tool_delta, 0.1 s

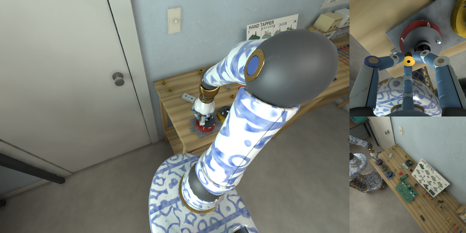R 129 596 404, 1 100 1, 81 0 -59, 18, tips 0 -16 145, 16 9 146, -15 9 145. Base. Head -22 55. Camera 676, 0 82 57, 100 0 0

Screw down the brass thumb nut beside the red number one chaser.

R500500500500499560485t500513493i477489486m518487488 B500500500
